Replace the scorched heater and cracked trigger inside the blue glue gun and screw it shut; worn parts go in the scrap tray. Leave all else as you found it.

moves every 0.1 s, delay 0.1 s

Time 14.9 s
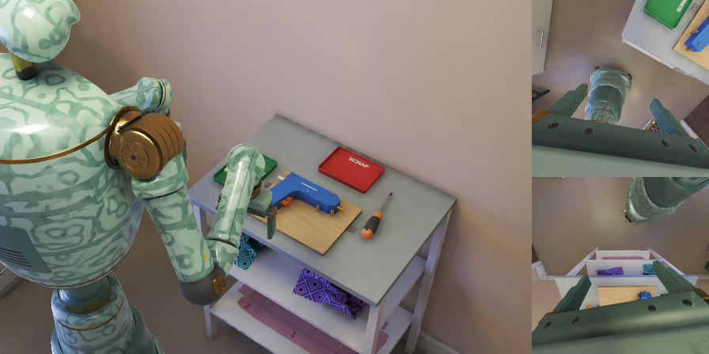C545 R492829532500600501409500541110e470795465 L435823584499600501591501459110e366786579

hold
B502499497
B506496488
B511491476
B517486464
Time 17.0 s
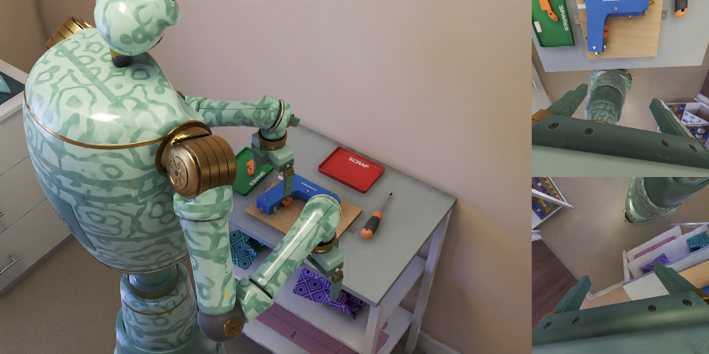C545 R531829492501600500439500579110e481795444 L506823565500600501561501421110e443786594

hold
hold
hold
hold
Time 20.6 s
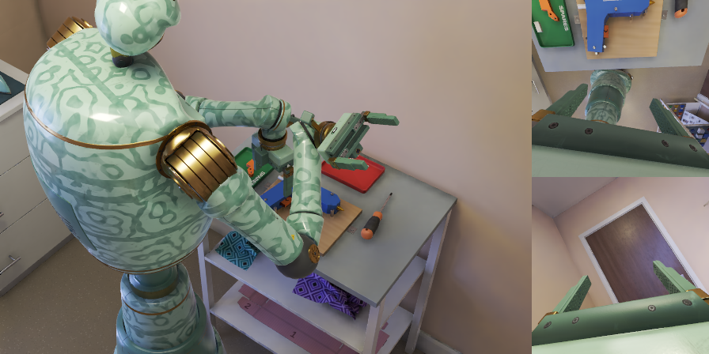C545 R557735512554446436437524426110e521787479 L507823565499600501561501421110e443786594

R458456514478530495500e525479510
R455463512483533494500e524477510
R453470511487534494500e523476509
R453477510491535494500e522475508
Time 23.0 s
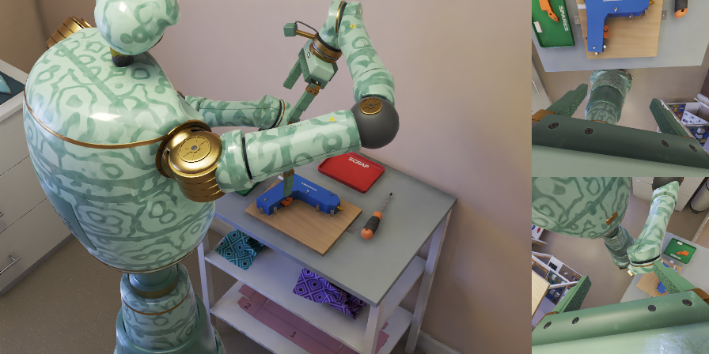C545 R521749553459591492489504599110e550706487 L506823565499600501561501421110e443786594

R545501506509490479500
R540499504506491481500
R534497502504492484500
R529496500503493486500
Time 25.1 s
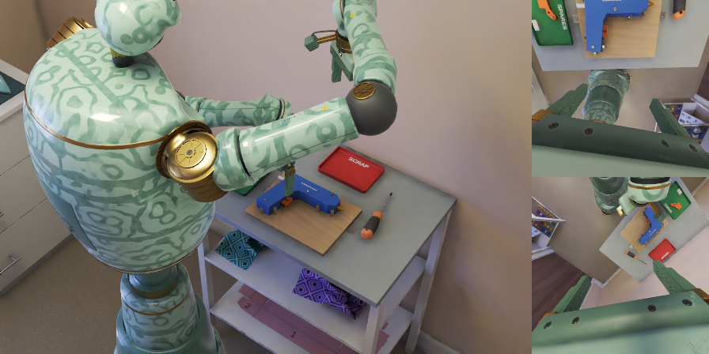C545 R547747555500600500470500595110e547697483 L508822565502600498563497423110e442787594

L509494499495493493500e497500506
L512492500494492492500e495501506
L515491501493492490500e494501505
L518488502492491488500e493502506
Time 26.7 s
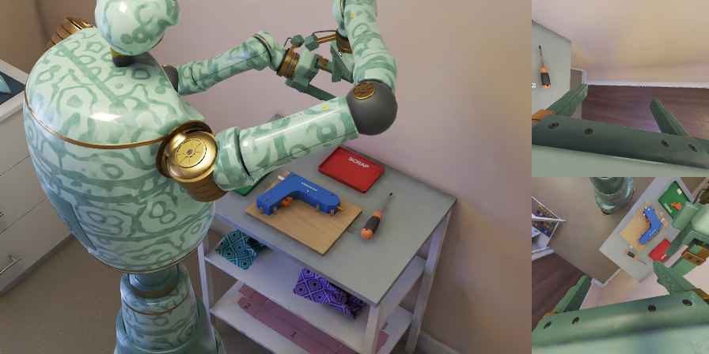C545 R547746555500600500470500595110e547697483 L552753586595528484517413453110e442775614

L500385519537499455500e508471524
L492399512549496457500e505471522
R499499500 L487416504555491460500e503473519
L482429496558487462500e502474517
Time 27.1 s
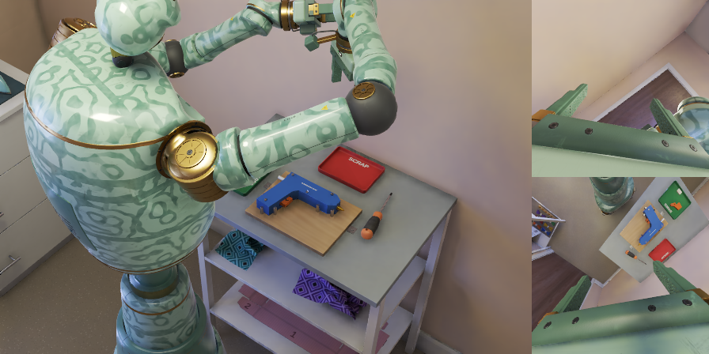C545 R547746555500600500470500595110e547697483 L552709593596475484475456414110e445763623

L479439489559484463500e501475516
L475446483559483463500e501474515
L472454477559482463500e499474514
L470462473558481462500
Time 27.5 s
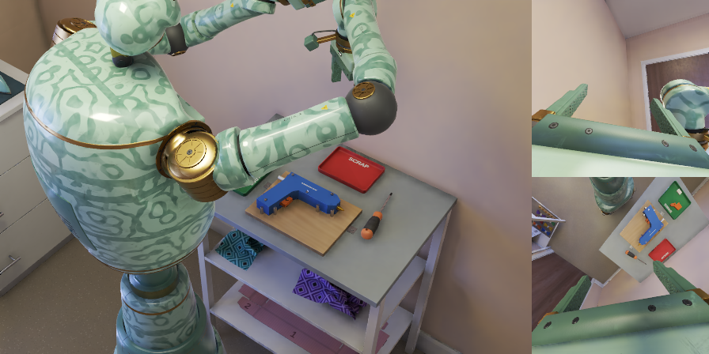C545 R547746555500600500470500595110e547697483 L544684588579447469496547412110e444752630

L470472470557482460500
L470482469556483459500
L471492469555484459500e495471512
L473501473553486459500e492469513
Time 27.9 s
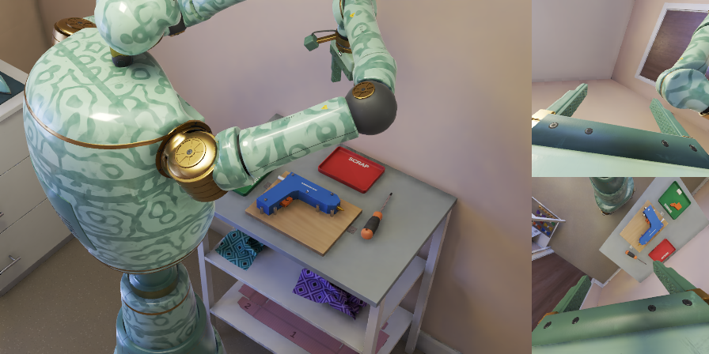C545 R547746555500600500470500595110e547697483 L531674576557445439553581477110e443741635

L475509477552489460500e492471511
L479516481550491461500e493474508
L482521487548493462500e493474507
L484524493546496463500e491473507
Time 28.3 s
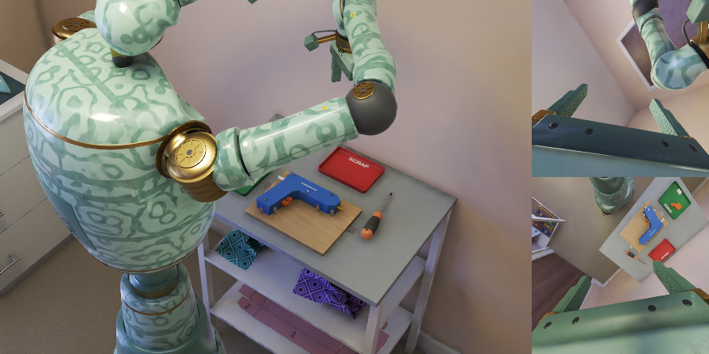C545 R547746555500600500470500595110e547697483 L522678567544471415588532535110e440729639

L486526500545499466500
L488526506543501469500
L489526511540503471500
L490525515538504474500
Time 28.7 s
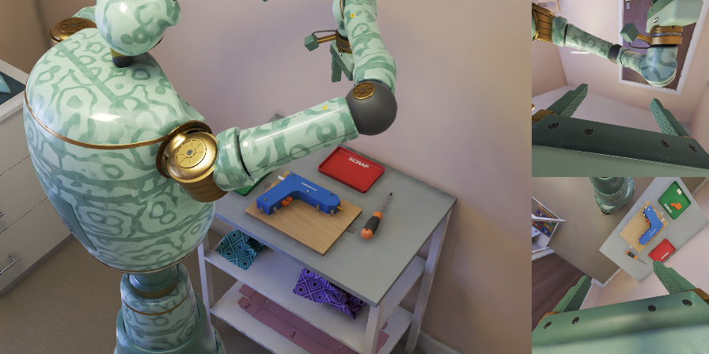C545 R547746555500600500470500595110e547697483 L516689568540509409587464535110e435720641

L491523519536505478500
L492520522534506481500
L492517524531507483500
L491514524528508486500e492485501
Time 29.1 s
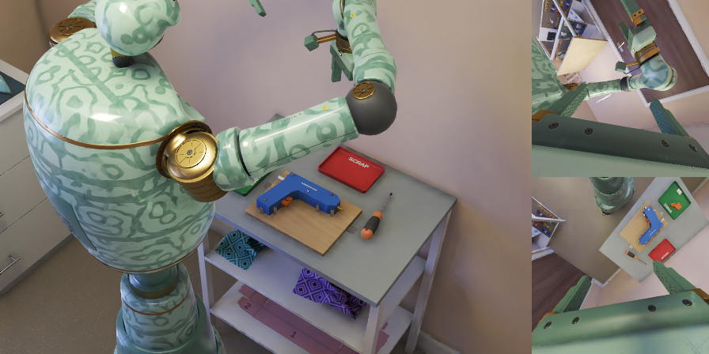C545 R547746555500600500470500595110e547697483 L513698577541540418570429500110e431712643

L491512524526507489500e492488501
L492509523523507491500e493488500
L492507522521506493500e493489500
L492505520518506494500
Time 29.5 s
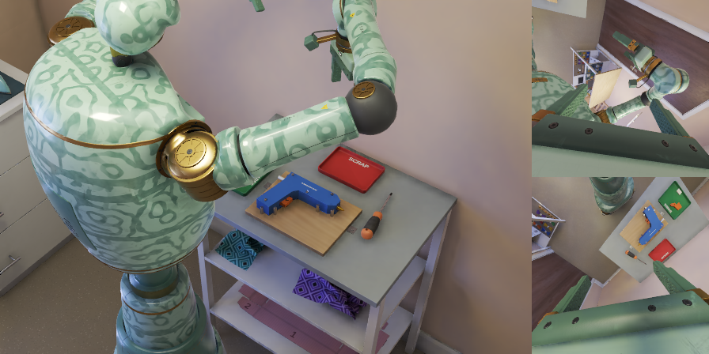C545 R547747555500600500470500595110e547697483 L509703587541561432556424467110e428707643

L493503518515505495500
L493503515513505497500
L494502512510504498500e496496500
L496501510508503498500e498498500
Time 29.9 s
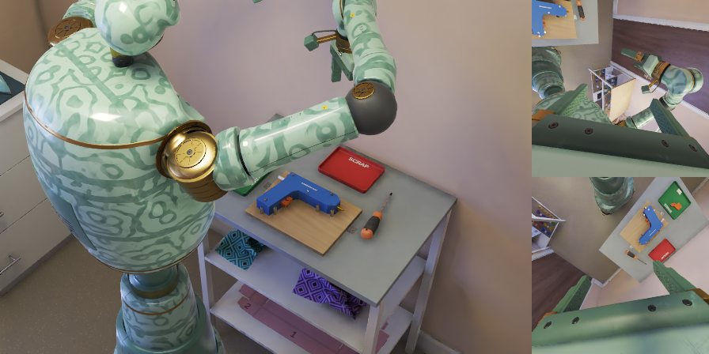C545 R547746555500600500470500595110e547697483 L506705594541572443548430447110e425704643

L497501507506502499500
L498500504
L498500501501500500500
hold
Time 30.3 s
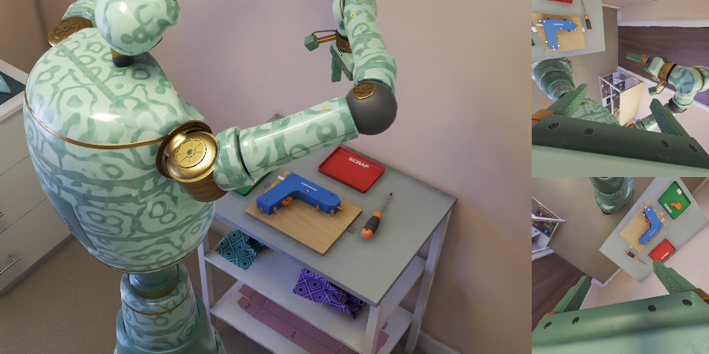C545 R547746555500600500470500595110e547697483 L506705597540575447546433441110e424703643

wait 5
L499499499
hold
hold
hold
R500500500 L500500500
R500502500 L500502500
R499506500e501507499 L500506500e501507500
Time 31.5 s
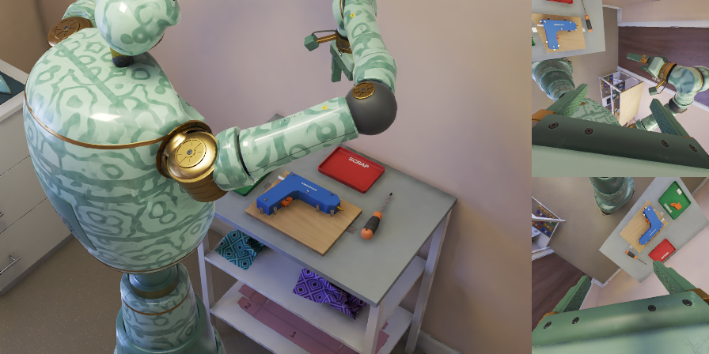C545 R547747555500600500470500595110e547697484 L505705597541575447546433441110e424703643

R499509499e501511499 L500509500e501512501
R500513499e501513499 L500513500e502515501
R501515500e500514499 L500515499e501516501
R500519500e501518500 L499518499e501520501
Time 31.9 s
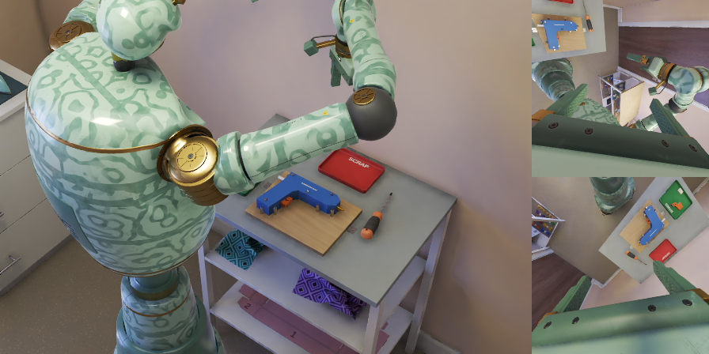C545 R547751555500600500470500595110e548702483 L505710597541575447546433441110e425709644

R499521500e501520500 L499521500e501522502
R500523500e502522500 L500524500e500524503
R500526500e503523500 L500526500e500525503
R500523500e503521500 L500523500e501523503
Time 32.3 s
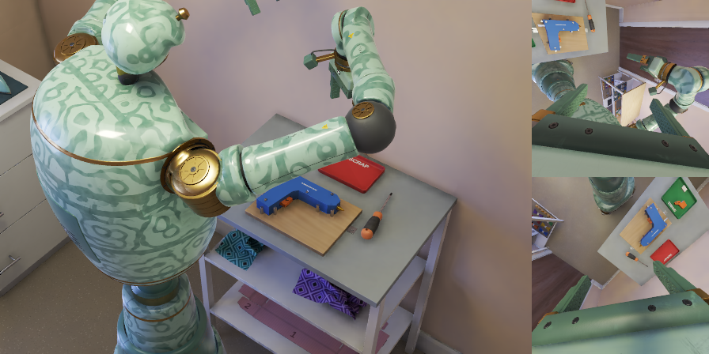C545 R547761555500600500470500595110e549712484 L505720597541575447546433441110e425719645

R499518500e502518500 L500519500e501519502
R499517500e502518500 L499518499e501519502
R499518499e502518500 L499518499e502519502
R500518499e502518500 L500517500e502519502
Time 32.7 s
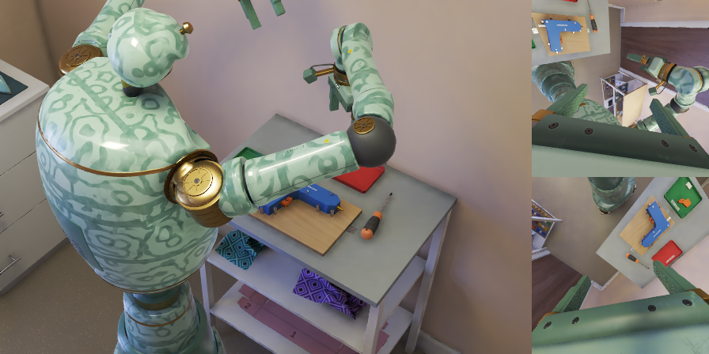C545 R547770556500600500470500595110e550719484 L505728597541575447546433441110e425728646

R500518500e502518500 L500517500e502519502
R500518500e502519500 L499518500e502519502
R500521500e503522500 L499522500e501522503
R500524500e504524500 L500524500e502525503
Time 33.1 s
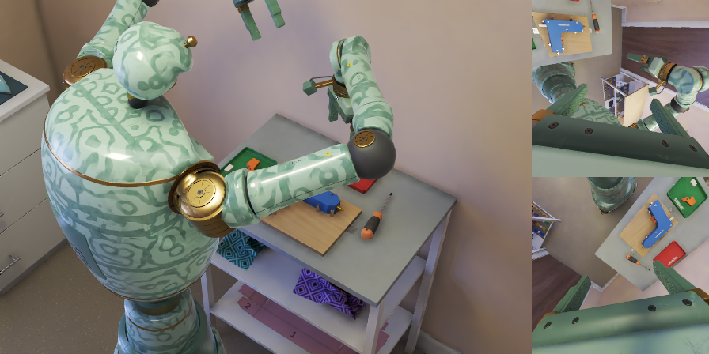C545 R547777556500600500470500595110e551728484 L506736597541575447546433441110e426736647

R500522500e504523500 L500522500e503524503
R500520500e503521500 L500520500e503522503
R499521499e504522500 L499521499e503523503
R499523499e505523500 L499523499e502524503
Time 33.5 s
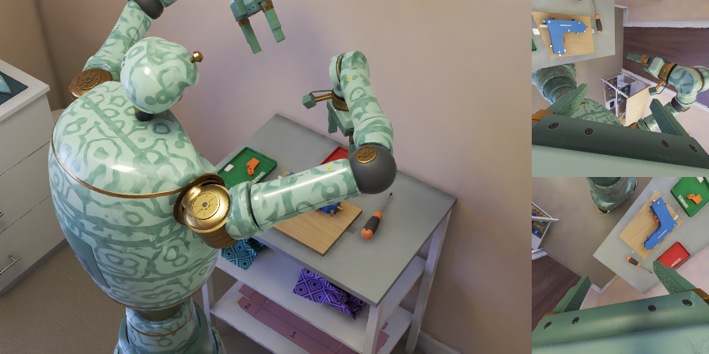C545 R547787556500600500470500595110e552737484 L506746597541575447546433441110e427746648

R500520500e504521501 L500521500e502521504
R500519500e504520501 L500519500e503521503
R500520500e504520501 L500519500e504521503
R500520500e504521501 L500520500e503522504
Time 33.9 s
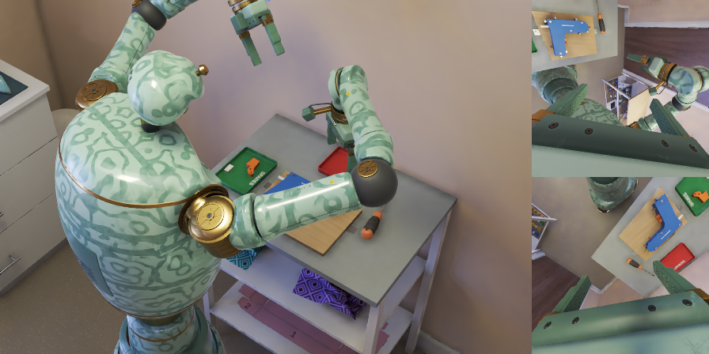C545 R547796556500600500470500595110e554746484 L506754597541575447546433441110e428755650

R499522500e505523501 L500522500e503523504
R499522500e505524501 L499522499e504524504
R500522500e506524501 L499522499e504524505
R500521499e506522501 L500522500e504522505
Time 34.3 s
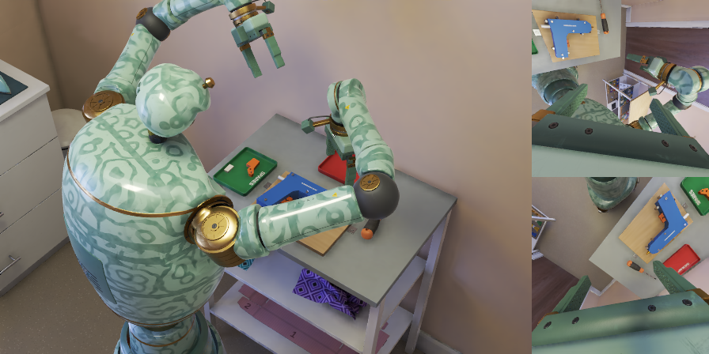C545 R547805556500600500470500595110e556756484 L506764597541575447546433441110e430765652

R499517499e504518501 L500517500e503518504
R499518500e505519501 L499518500e504520505
R500521500e506522502 L499521500e505523505
R500520500e506521501 L500520500e504521505
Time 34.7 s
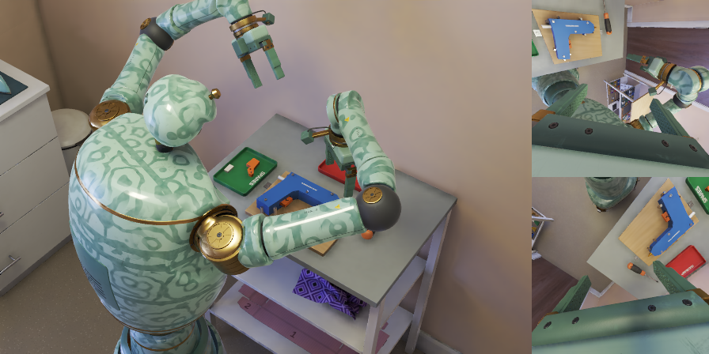C545 R547814556500600500470500595110e558764485 L506772598541575447546433441110e431774653

R500519500500500501500e506520501 L500519500e504520505
R499518499e506520501 L499518499e504520505
R499518500e506520501 L499518499e505520505
R500520500e506522502 L500520500e505522505
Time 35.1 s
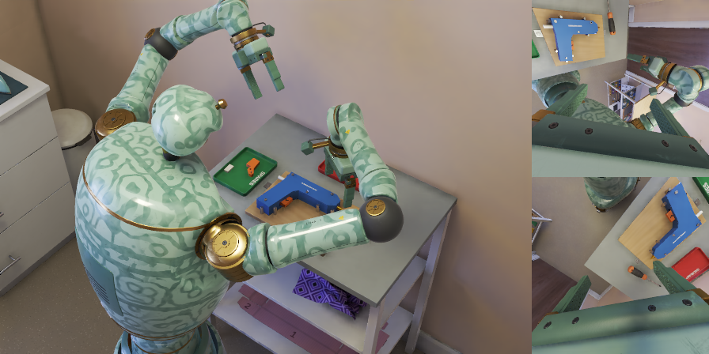C545 R547822556499600500470500595110e561773485 L506780598541575447546433441110e432783655

R500521500e507523502 L500521500500500501500e505522506
R500521499e507523502 L499521500e506523506
R499521499e507524502 L499522499e506525506
R499519499e507522502 L499520499e505523506
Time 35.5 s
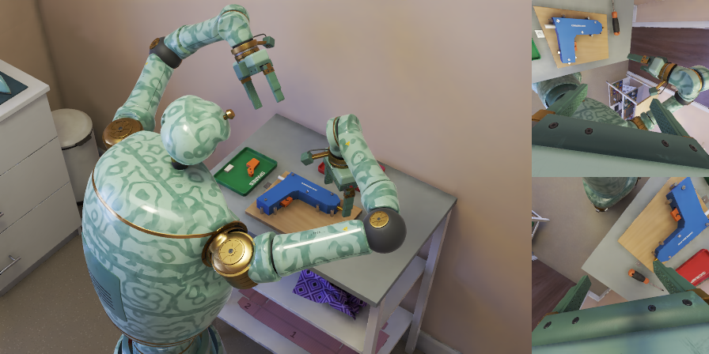C545 R547831556499600500470500595110e564783486 L506789598540575447547434441110e435793658

R499519500e507521502 L499519499e505521506
R499521499e507523502 L499520499e506523506
R500521500e508523502 L500521499e506523506
R500518499e507521502 L499519499e505521506
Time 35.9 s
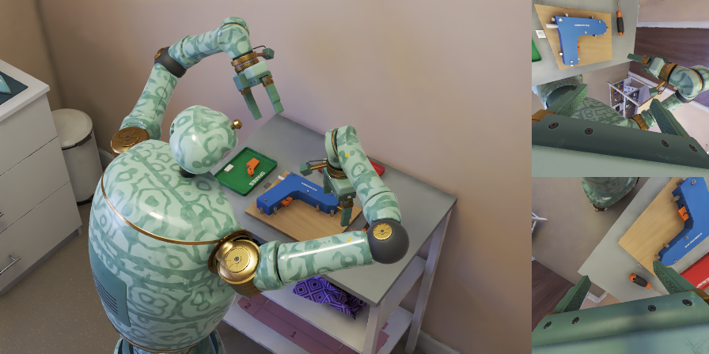C545 R547839556499600500470500595110e567792486 L506798597540575447546434441110e437802660

R499514499500500499500e507520502 L498515499e506520506
R498511499e506518502 L498511499500500499500e508517504
R499509500e504513502 L499508499e505512503
R499505500e502507500 L499505499e501506502
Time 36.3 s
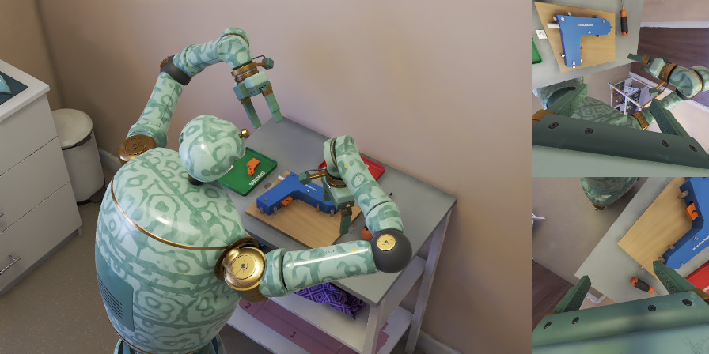C545 R547845556500600500470500595110e569799487 L506804597541574447546433441110e440809662

R499502499 L498502499e500503501
R499500499
hold
hold
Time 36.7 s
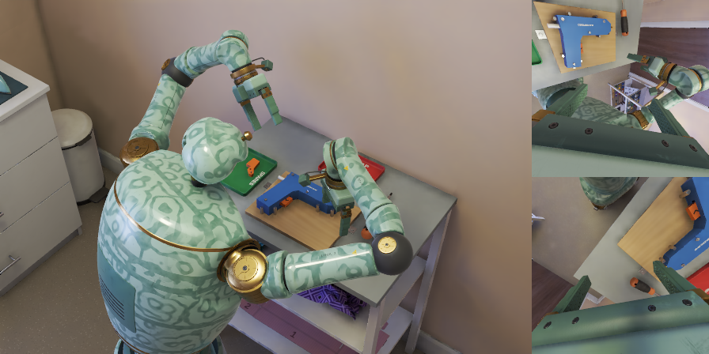C545 R547846555500600500470500595110e569799487 L505804597541574447546433441110e440809662

hold
R505502504500520500460
R509503508500541500460
R511504511500551500460
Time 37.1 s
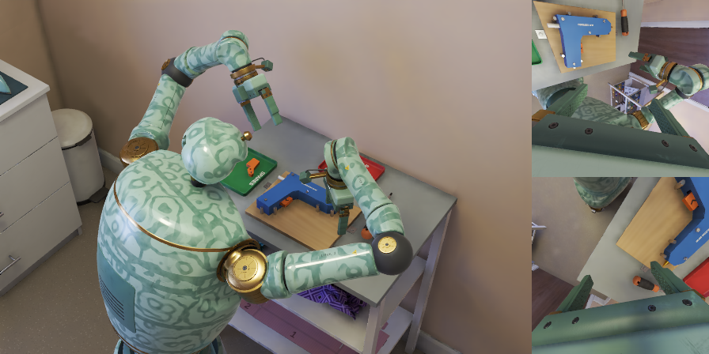C545 R549847557500600500497500600072e570801488 L505805597541574447546433441110e440809662

R511503511500551499487
R511503510500551499500
R512503510500551499500
R512504510500551500500
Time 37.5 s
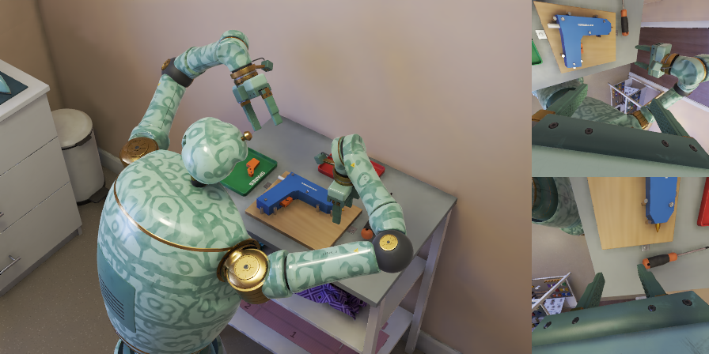C545 R554848561500600500566500575059e571803492 L505805597541574447546433441110e440809662

R511503511500551500500
R511503510500551499500
R511503510500551499500
R511504510500551499500
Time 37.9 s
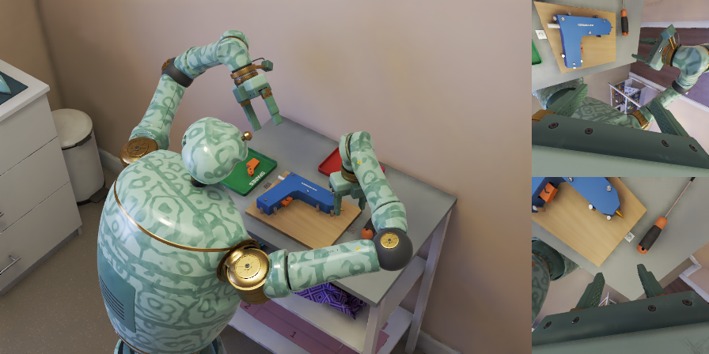C545 R559849566500600500599500511059e571807496 L505805597541574447546433441110e440809662

R511504511500551499500
R511503510500551500500
R511502510501551500500
R511503510500551499500
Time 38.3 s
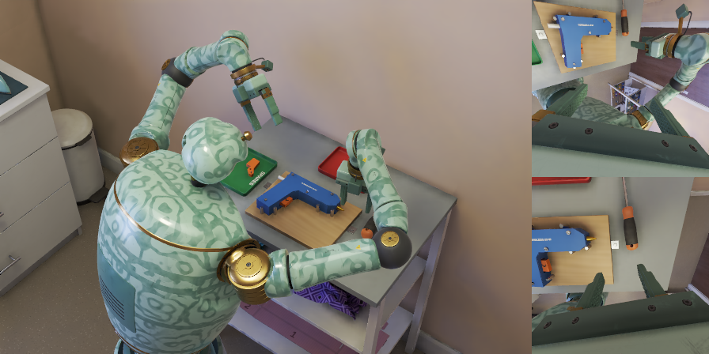C545 R564851570499600500581501441059e572810500 L505805597541574447546433441110e440809662

R511503511500551499500e501513511
R511504511500551499500
R512504510500551500500
R511503510500551500500
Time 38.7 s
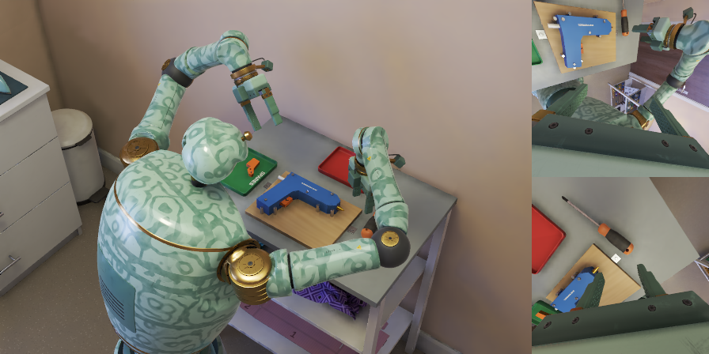C545 R569853575500600500520500402059e572815505 L505805597541574447546433441110e440809662

R511504510500551500500
R511505510500551499500
R511505510500551499500
R510505509500551500500
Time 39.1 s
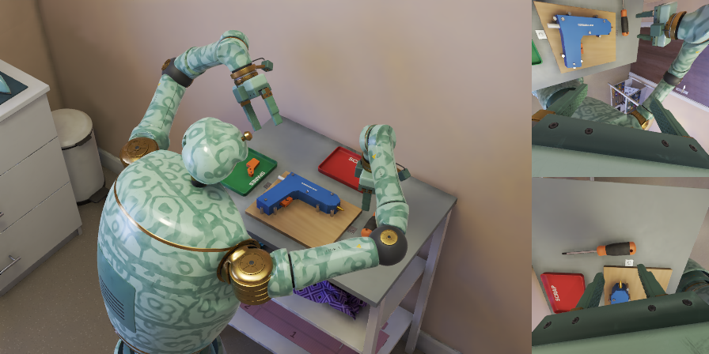C545 R574855579500600500448500415059e572819509 L505805597541574447546433441110e440809662

R510506509500551500500e498505510
R510508509500550500500e498502509
R509508509500550499500e498503509
R509509508500551499500e498505509
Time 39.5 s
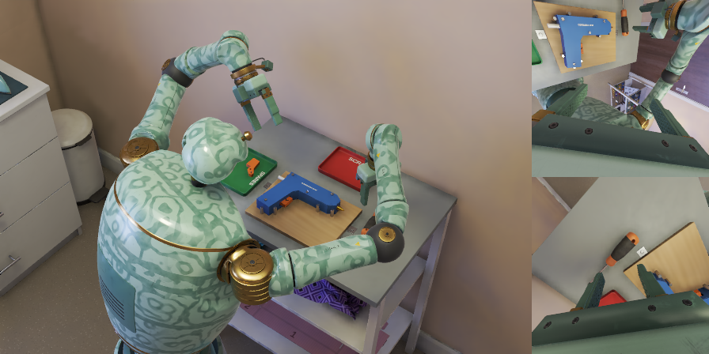C545 R578858583500600500404500471059e571821513 L505805597541574447546433441110e440809662

R508510508500551500500
R507513506500549500500
R505516504500543500500
R503518503500527500500
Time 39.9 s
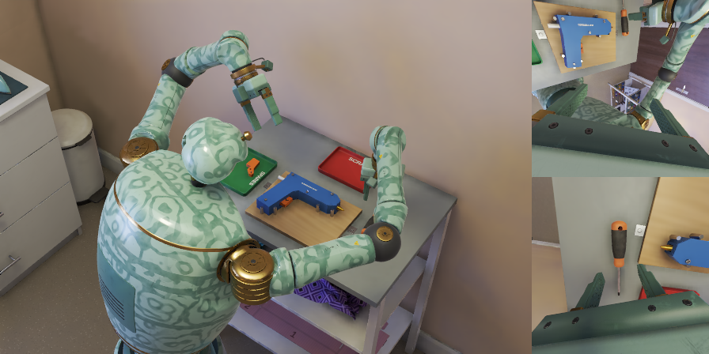C545 R581863586500600500408500539059e570826517 L505805597541574447546433441110e440809662

R501519501
R500513500
hold
hold
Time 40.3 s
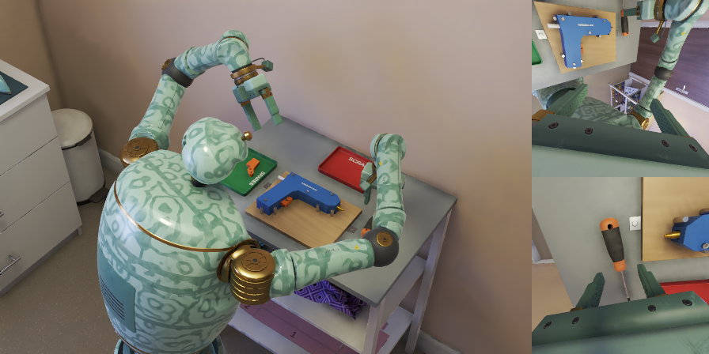C545 R582869587500600500412500548059e570830517 L505805597541574447546433441110e440809662

hold
hold
R499509499500500500482
R499519498
R500524498
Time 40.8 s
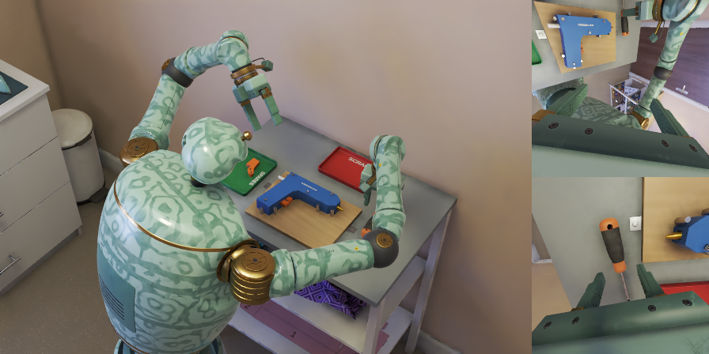C545 R581873586500600500412500547041e570833516 L505805597541574447546433441110e440809662

R500522499
R500518499
R499514499
hold
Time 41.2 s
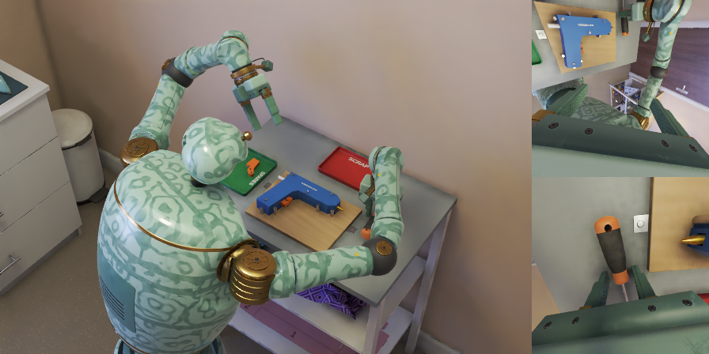C545 R582881586500600500412500547041e569838516 L505805597541574447546433441110e440809662

R499502500
hold
R500499500500500500460
hold
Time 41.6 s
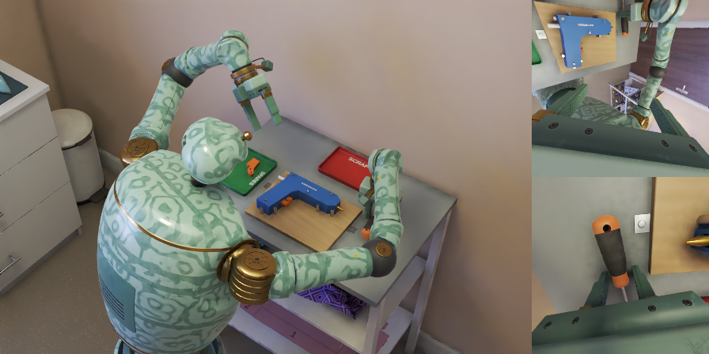C545 R582881586500600500412500548027e569838516 L505805597541574447546433441110e440809662

hold
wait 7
R500484499
R499470500501499500500
R497461500502491500500
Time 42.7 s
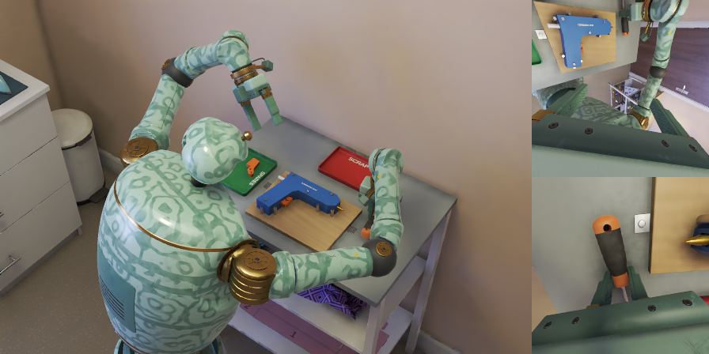C545 R582877586500600500412500547027e570835516 L506805597541574447546433441110e440809662

R494461499503480502500
R491464499505467503500
R488470499507458503500 L499499499501500500500
R485474499509453502500
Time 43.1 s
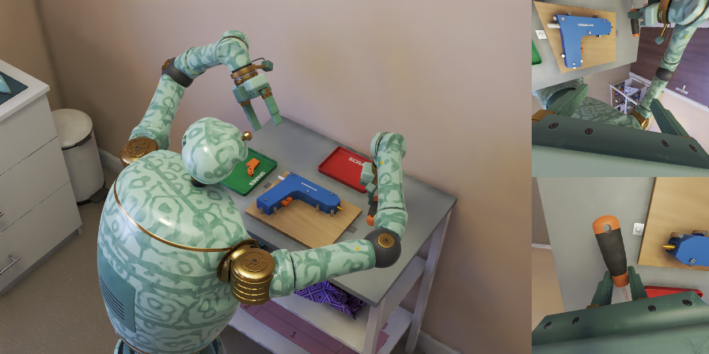C545 R579862586496600505401495514027e571826513 L505805597541574447546433441110e440809662

R483475499511452501500
R480477499512452500500
R477480498512453499500
R476483498513453497500
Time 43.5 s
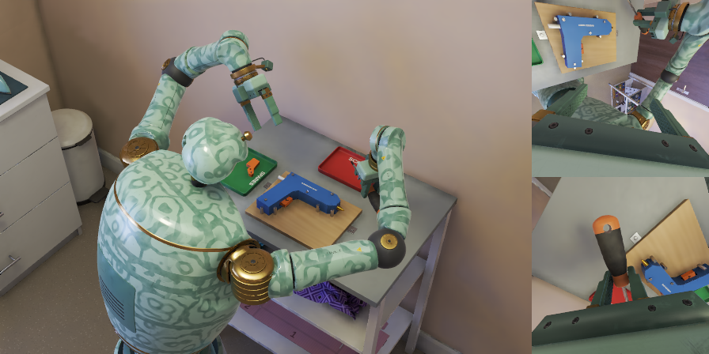C545 R571853586488598515415498447027e572822508 L505805597541575448546434441110e440809662

R474484498514453496500
R473486497515454495500
R472488497516454494500
R472489497517455493500e502508490
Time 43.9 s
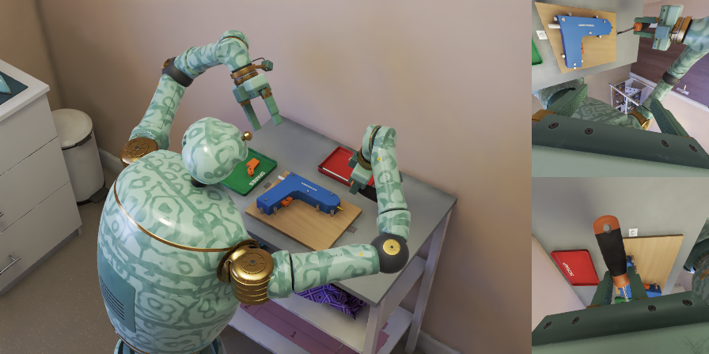C545 R561847585481595525468518407027e573822503 L505805597541575448546434441110e440809662

R472489497518455492500
R472489497519456491500
R471489497519456490500
R471489497520457488500
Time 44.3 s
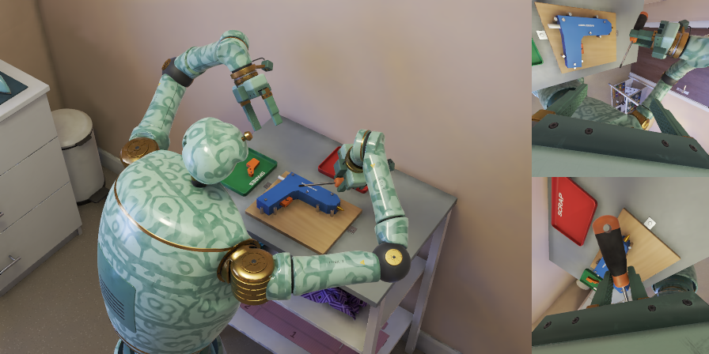C545 R549843584474590535533542415027e573824500 L505805597541575448546434441110e440809662

R472489497521458487500
R472489496522459487500
R472489496523459486500
R472489497524460485500
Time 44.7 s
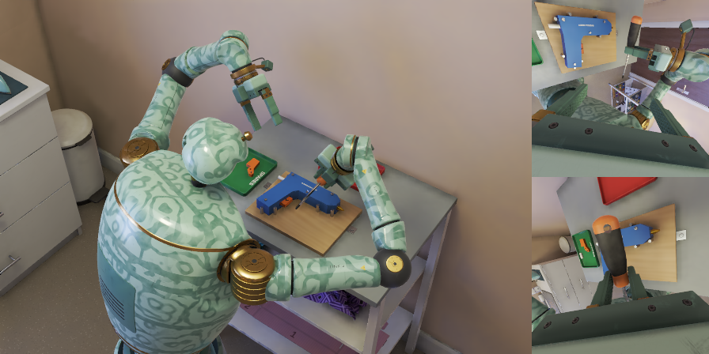C545 R537838582467584543580549466027e574826497 L505805597541575448546434441110e440809662

R472489497524461483500 L500501499500500500460
R472489497525462482500 L504508494500500500460
R472489497526464482500 L508515489500500500463
R475490497524468483500 L509517488
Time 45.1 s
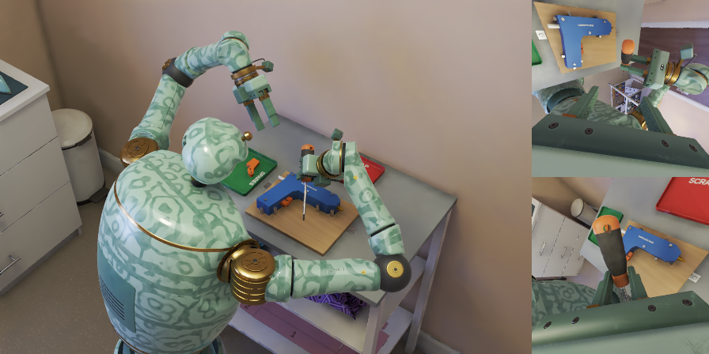C545 R525834582461576551591526531027e574829496 L506807596541575448546434441070e442811662

R478491497521473485500 L508514491
R486494498512484491500 L504508494
R495498499504494497500
hold
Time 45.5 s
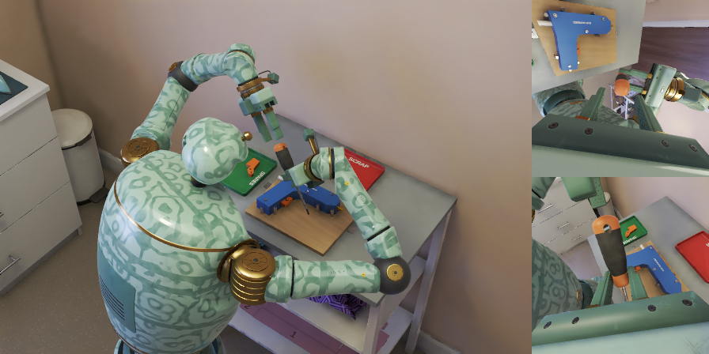C545 R518831581457571556579500561027e574829496 L509812592541575448546434441052e444812662

L499499500
hold
hold
hold
L504507494
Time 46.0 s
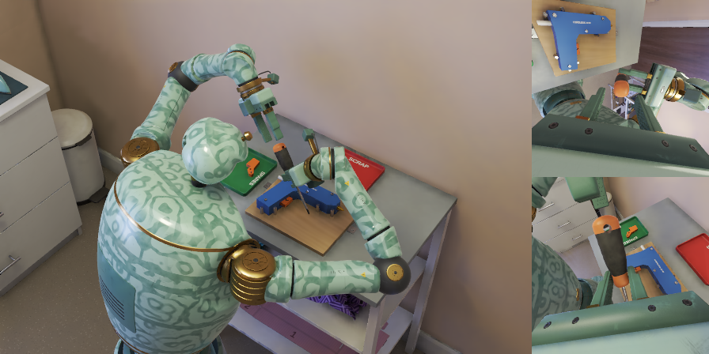C545 R518832581456571556579500562027e574830496 L509812592541575448546434441052e444812662

L509515487
L512522483
L513523482
L512522484
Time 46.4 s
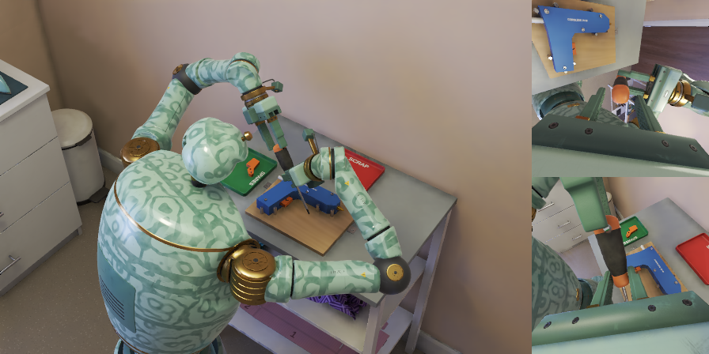C545 R518832581457571556579500561027e574830496 L513819587541575448546434441052e449816661

L511520486
L508516489
L506512491
L503506495
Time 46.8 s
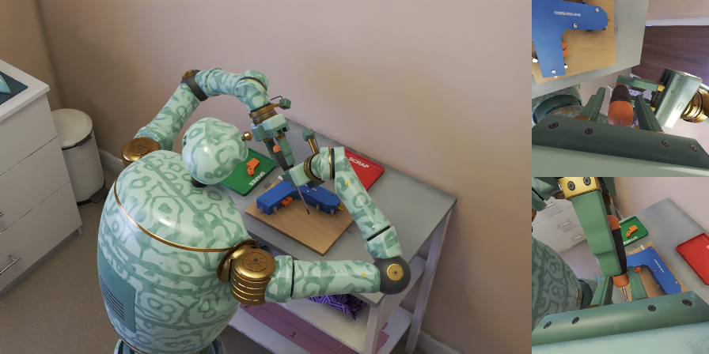C545 R518832581457571556579500561027e574830496 L517827582541575448546434441052e454819659

hold
hold
L499499499500499500460
L500499499500499500460
